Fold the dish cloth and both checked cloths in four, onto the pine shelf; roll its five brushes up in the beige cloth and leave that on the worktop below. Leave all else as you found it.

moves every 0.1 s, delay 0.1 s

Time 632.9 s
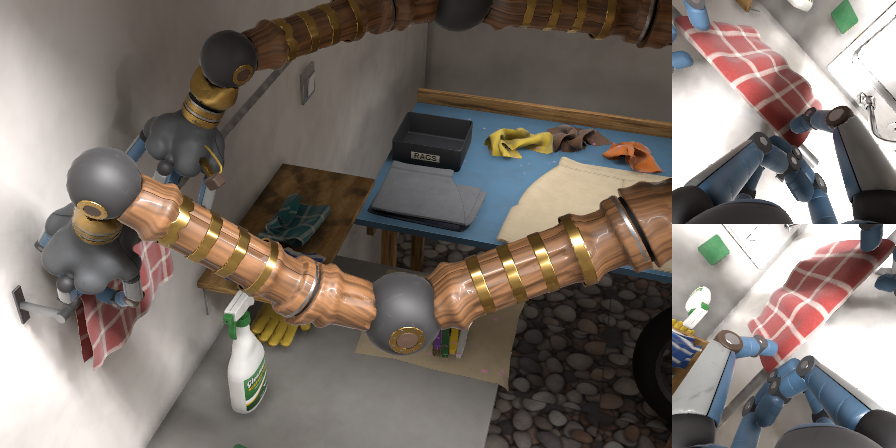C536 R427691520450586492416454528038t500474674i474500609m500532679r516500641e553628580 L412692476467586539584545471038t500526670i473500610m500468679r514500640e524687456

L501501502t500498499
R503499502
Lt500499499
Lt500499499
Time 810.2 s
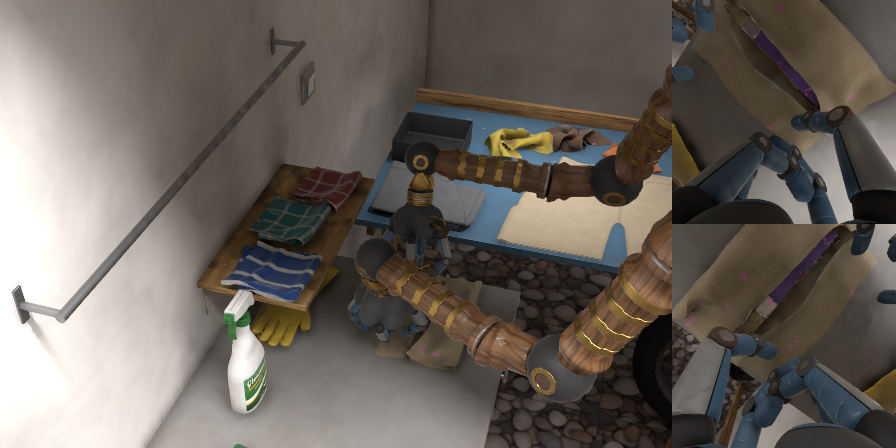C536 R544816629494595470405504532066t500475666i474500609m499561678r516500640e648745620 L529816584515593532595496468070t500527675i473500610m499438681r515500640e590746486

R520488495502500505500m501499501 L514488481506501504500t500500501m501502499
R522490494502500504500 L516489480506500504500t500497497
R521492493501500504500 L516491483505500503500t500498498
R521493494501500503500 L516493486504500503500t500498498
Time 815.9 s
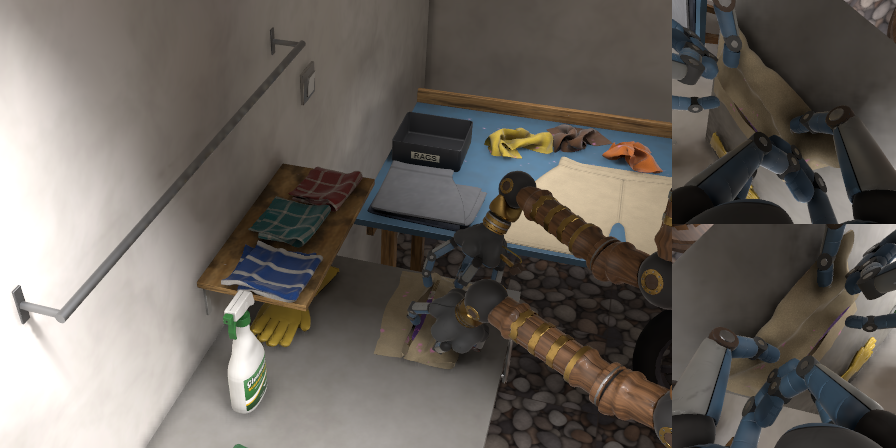C536 R564817614453585476413460529061t500479662i474500609m500560679r516500640e650747542 L555819583481581555586541470065t500525672i473500610m500440679r515500640e635754465

R494500501 L494501502t500499498
R493501501 L495501503t500498498
R493500502 L495501503t500498497
R495500502 L495501502t500498497
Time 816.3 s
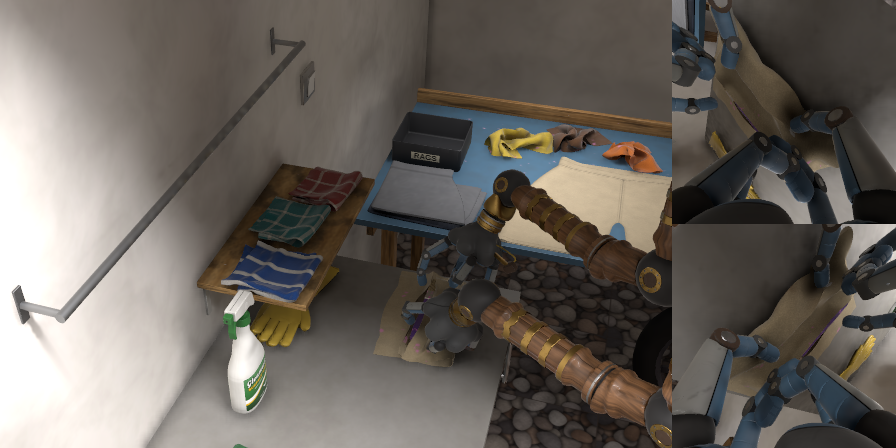C536 R562817615453585476413460529062t500478663i474500609m500560679r516500640e650748545 L552820584481581555586541470065t500525672i473500610m500440679r515500640e632754466

R496501501 L496501501
R497501500 L498501501t500500499
Lt500502503
hold
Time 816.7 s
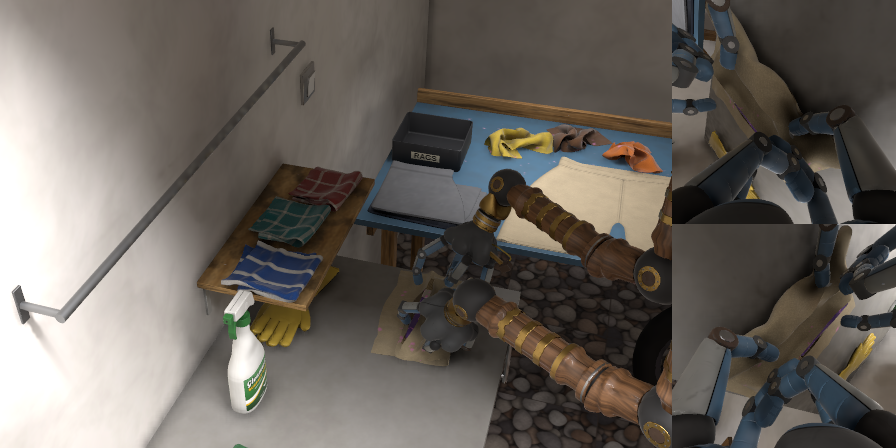C536 R559817616453585476413460529063t500477664i474500609m500560679r516500640e650749547 L550821585481582555586541470063t500523669i473500610m500440679r515500640e630754467

R500500499 Lt500500501
Rt500498502 Lt500499499
hold
Lt500501501
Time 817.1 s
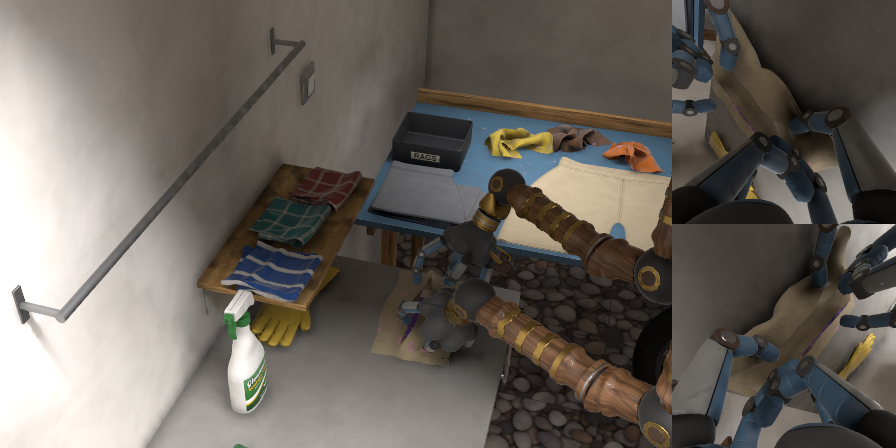C536 R559817616453585476413460529062t500478663i474500609m500560679r516500640e650749547 L550821585481581555586541470063t500523671i473500610m500440679r515500640e630754467

hold
Lt500502502
Lt500503503
hold
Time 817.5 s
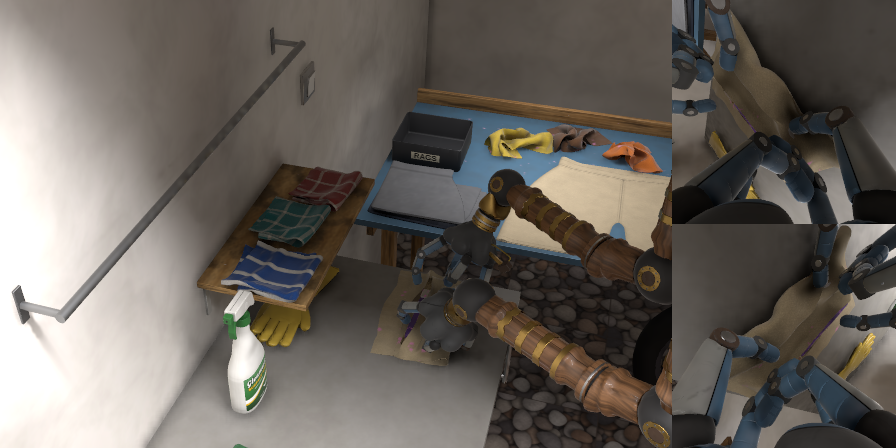C536 R559817616453585476413460529062t500478663i474500609m500560679r516500640e650749547 L550821585481581555586541470064t500523671i473500610m500440679r515500640e630754467

Lt500500499
Lt500499498
hold
Lt500501500
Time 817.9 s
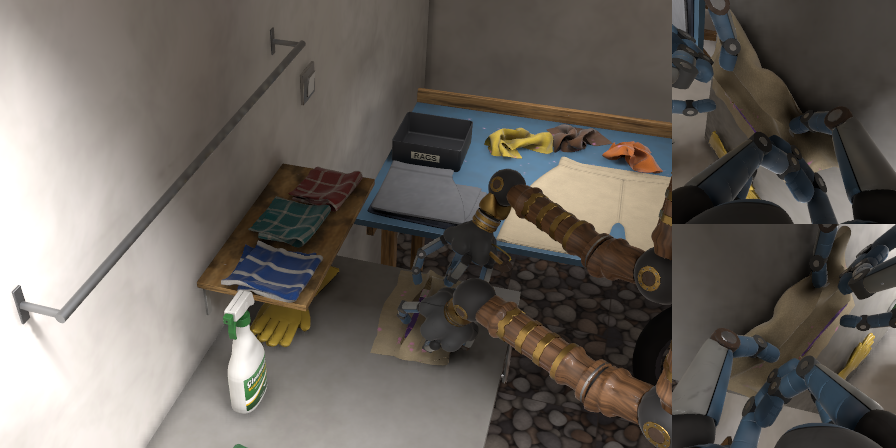C536 R559817616453585476413460529062t500478663i474500609m500560679r516500640e650749547 L550821585481581555586541470064t500524672i473500610m500440679r515500640e630754467

Lt500501502
Lt500502502
Lt500502503
hold
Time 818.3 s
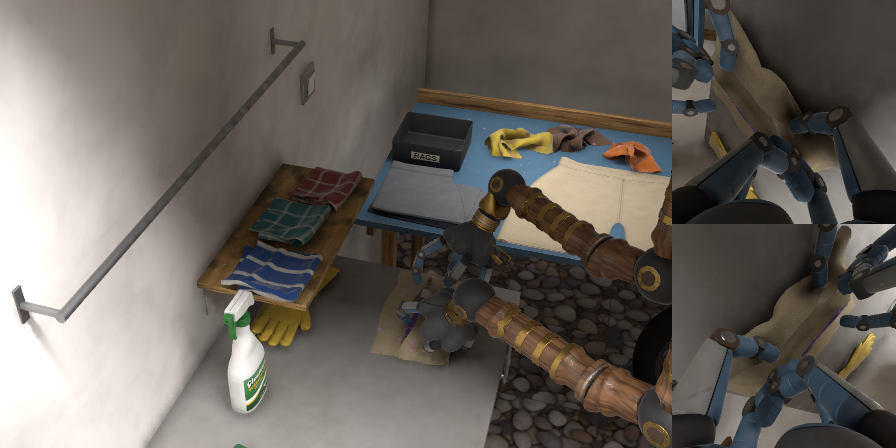C536 R559817616453585476413460529061t500479663i474500609m500560679r516500640e650749547 L550821585481581555586541470064t500524672i473500610m500440679r515500640e630754467

Lt500500499
hold
hold
hold
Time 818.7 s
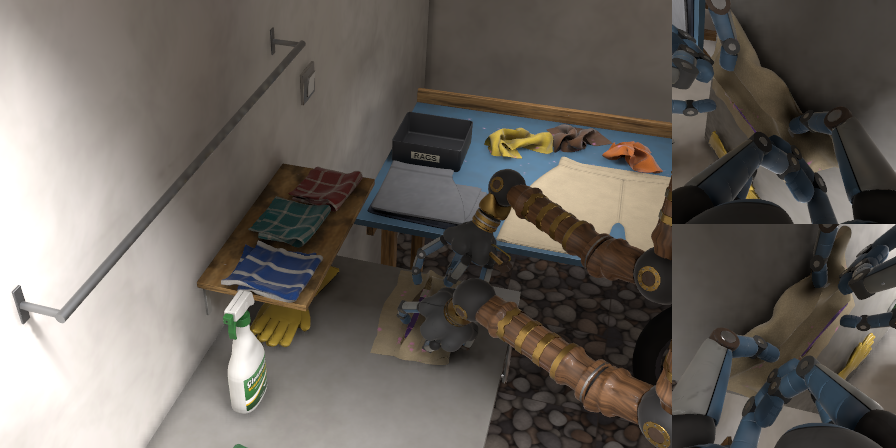C536 R559817616453585476413460529062t500478663i474500609m500560679r516500640e650749546 L550821585481581555586541470064t500524671i473500610m500440679r515500640e630754467

Lt500501501
Lt500502502
Lt500502503
hold
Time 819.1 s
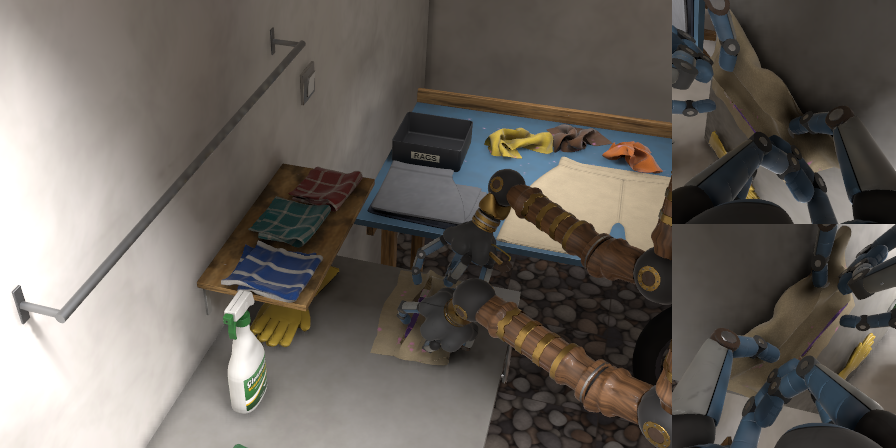C536 R559817616453585476413460529061t500479663i474500609m500560679r516500640e650749547 L550821585481581555586541470064t500524671i473500610m500440679r515500640e630754467

Lt500500499
hold
hold
hold
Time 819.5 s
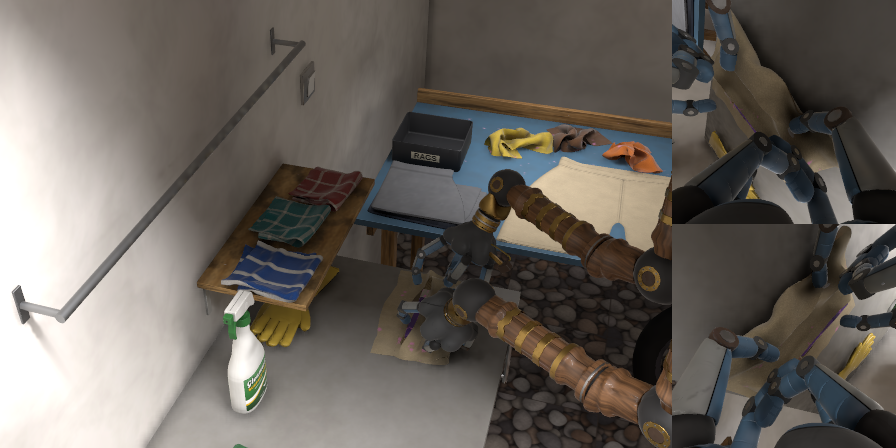C536 R559817616452585476413460529062t500478664i474500609m500560679r516500640e650749546 L550821585481581555586541470064t500524671i473500610m500440679r515500640e630754467

Lt500501501
Lt500502502
Lt500502503
hold
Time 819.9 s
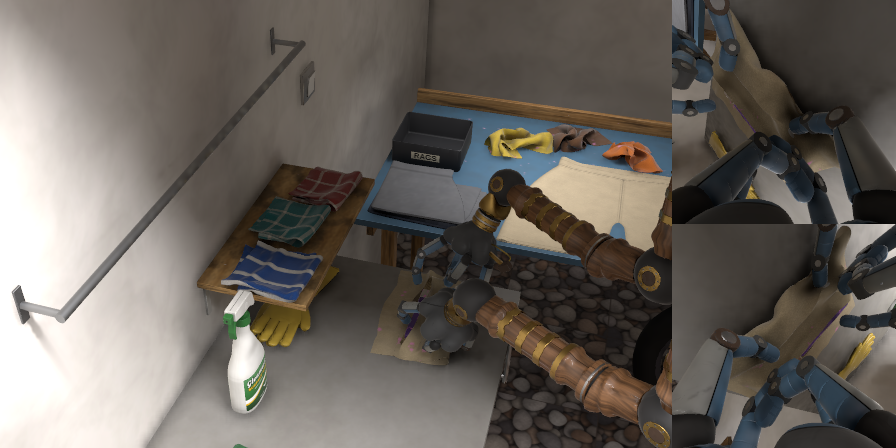C536 R559817616453585476413460529062t500479663i474500609m500560679r516500640e650749547 L550821585481581555586541470064t500524671i473500610m500440679r515500640e630754467

Lt500500499
hold
Lt500500499
hold
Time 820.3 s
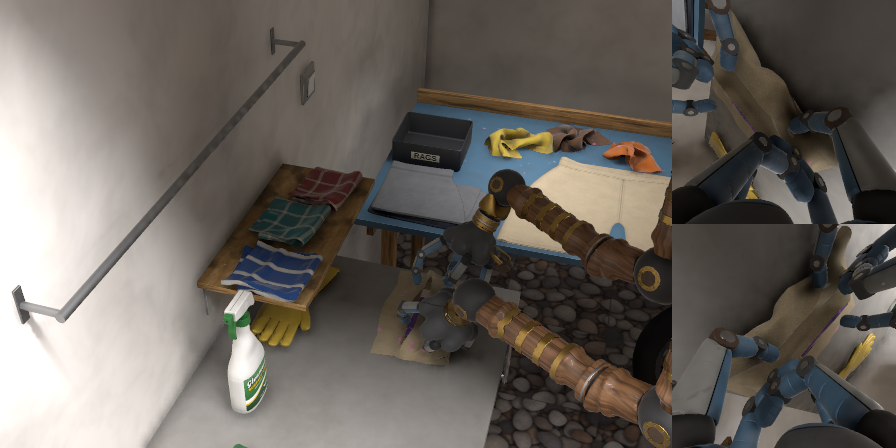C536 R559817616453585476413460529062t500478664i474500609m500560679r516500640e650749546 L550821585481581555586541470064t500524671i473500610m500440679r515500640e630754467

Lt500501501
Lt500502502
Lt500503503
hold
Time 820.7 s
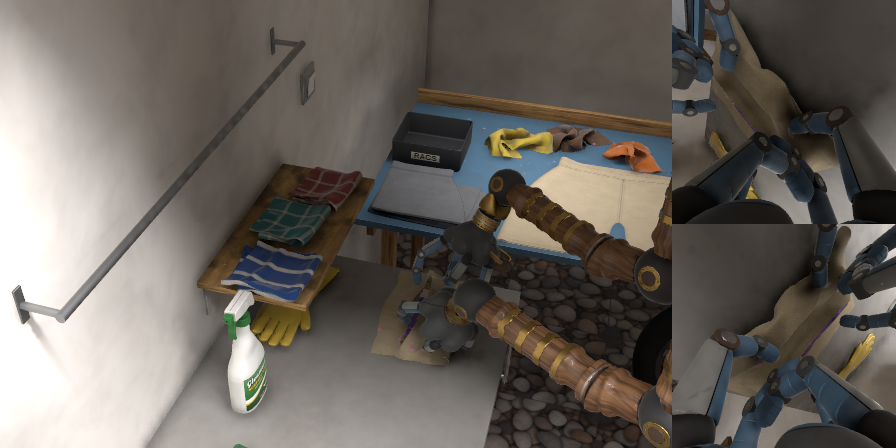C536 R559817616453585476413460529062t500478663i474500609m500560679r516500640e650749547 L550821585481581555586541470064t500523671i473500610m500440679r515500640e630754467

Lt500500499
hold
hold
hold
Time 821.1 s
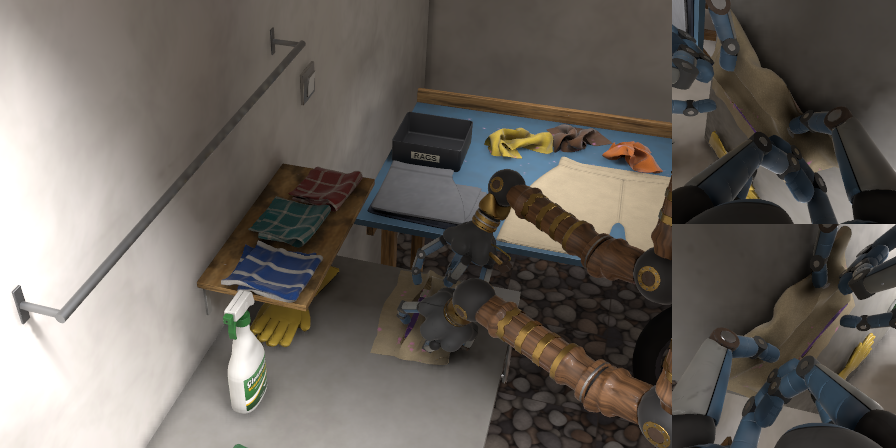C536 R559817616453585476413460529062t500478663i474500609m500560679r516500640e650749547 L550821585481581555586541470064t500523671i473500610m500440679r515500640e630754467

Lt500501501
Lt500502502
Lt500503503
hold
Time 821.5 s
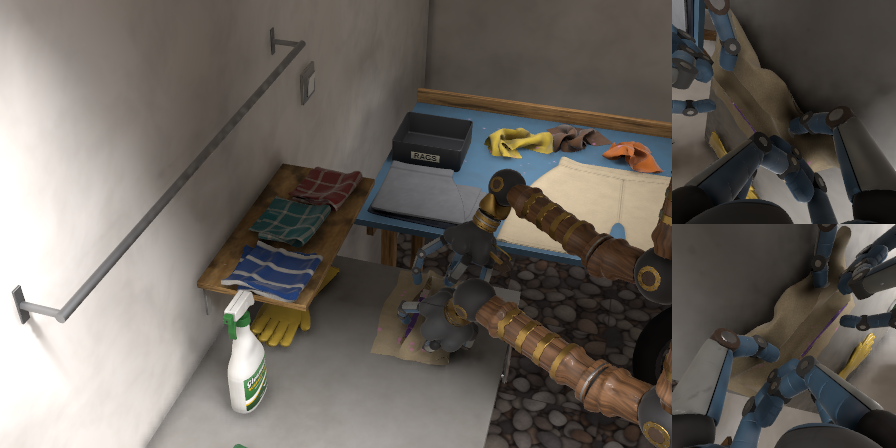C536 R559817616453585476413460529062t500478663i474500609m500560679r516500640e650749546 L550821585481581555586541470064t500523671i473500610m500440679r515500640e630754467

Lt500500499
hold
hold
hold
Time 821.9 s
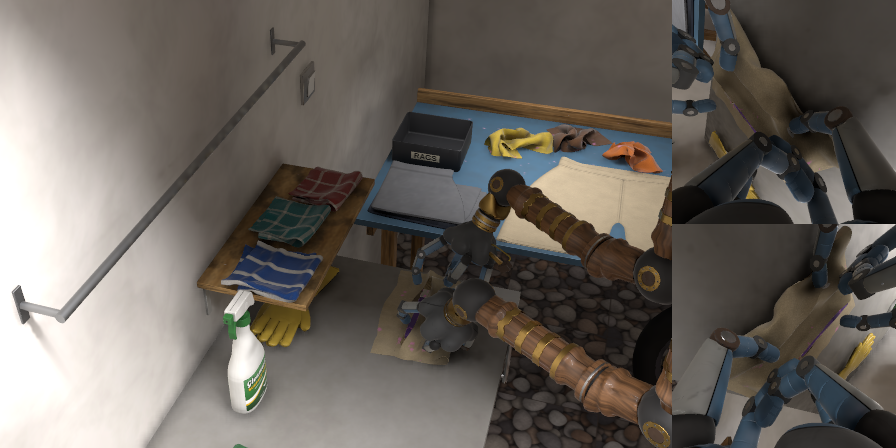C536 R559817616453585476413460529062t500478663i474500609m500560679r516500640e650749547 L550821585481581555586541470064t500524671i473500610m500440679r515500640e630754467

Lt500501502
Lt500502502
Lt500502503
Lt500502502
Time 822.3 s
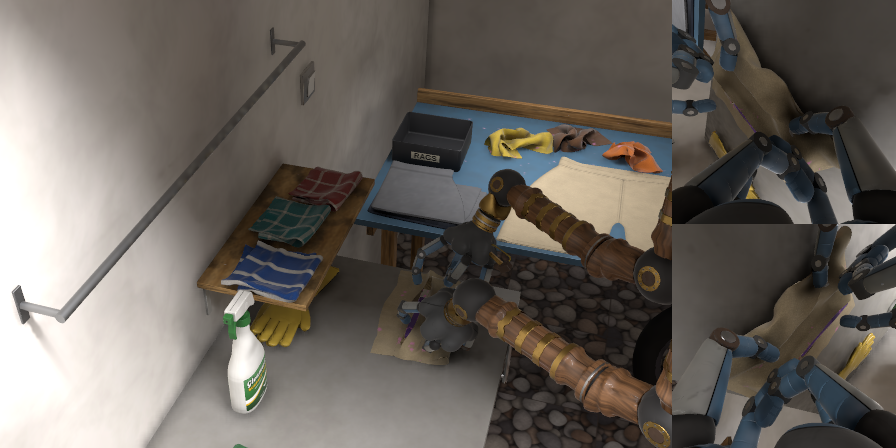C536 R559817616453585476413460529062t500478663i474500609m500560679r516500640e650749546 L550821585481581555586541470064t500524672i473500610m500440679r515500640e630754467

Lt500500499
Lt500499498
Lt500500499
hold
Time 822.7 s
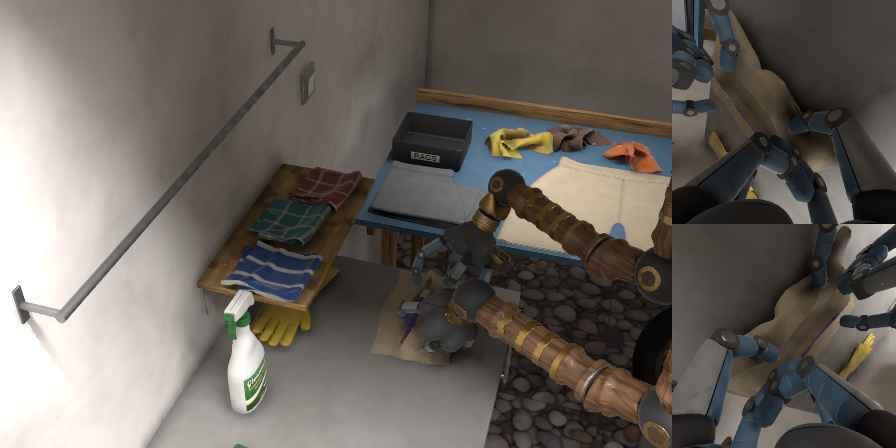C536 R559817616453585476413460529061t500479663i474500609m500560679r516500640e650749547 L550821585481581555586541470064t500524672i473500610m500440679r515500640e630754467

Lt500501501
Lt500502502
Lt500503503
hold
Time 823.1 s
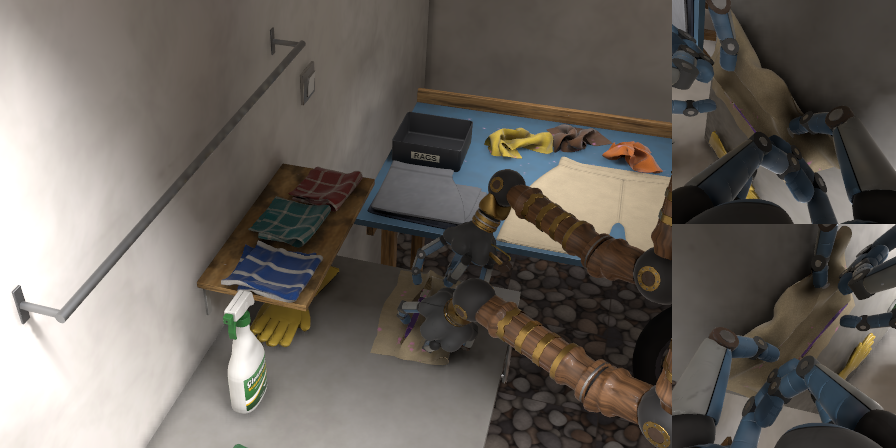C536 R559817616452585476413460529062t500478664i474500609m500560679r516500640e650749546 L550821585481581555586541470064t500523671i473500610m500440679r515500640e630754467

Lt500499498
Lt500499498
hold
Lt500501501
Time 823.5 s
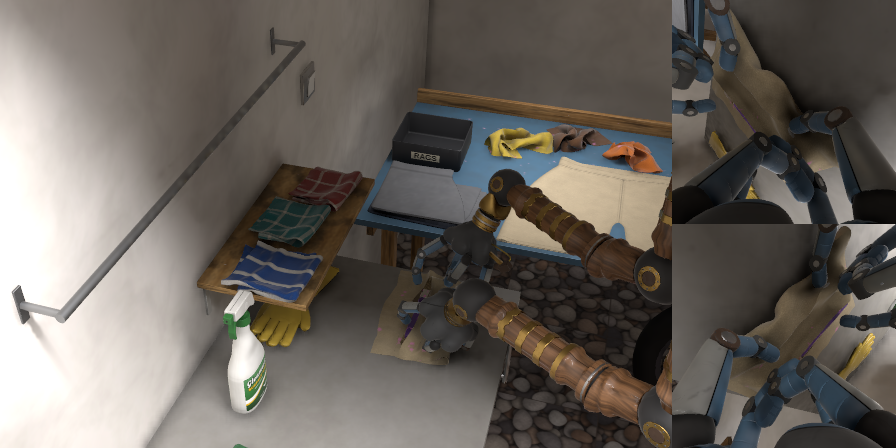C536 R559817616453585476413460529062t500478663i474500609m500560679r516500640e650749547 L550821585481581555586541470064t500524672i473500610m500440679r515500640e630754467

hold
Lt500502502
Lt500502503
Lt500502502
